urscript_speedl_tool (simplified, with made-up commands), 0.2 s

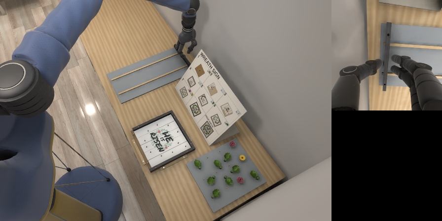R 108 1098 1051, -1 100 -1, -88 -1 -47, 20, tips 0 -22 176, 15 20 178, -15 21 178. Base. Camera 1187, -1 87 50, 100 2 0

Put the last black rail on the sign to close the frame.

speedl(in_tool([0.000, 0.000, 0.021, 0.00, 0.00, 0.00]), a=5)
rq_move(222)
set_thumb([0.000, 0.000, 0.000])
set_index([0.000, 0.000, 0.000])
set_middle([0.000, 0.000, 0.000])
set_base([0.000, 0.000, 0.00])
